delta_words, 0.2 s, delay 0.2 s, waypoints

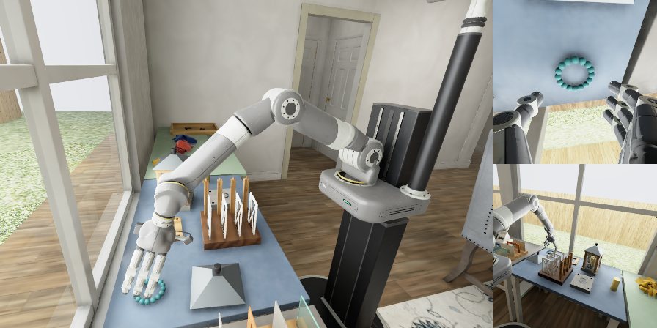R -273 586 560, -31 94 -14, 13 -11 -99, 116, tips 0 -71 176, 30 68 178, 0 68 178, -30 68 178. Base. Camera 665, 2 36 93, 100 -6 0

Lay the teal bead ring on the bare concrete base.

R right 1 down 16 near 2 tipaway 0 open 1t500500500i500500500m500500500r500500500 B500500499
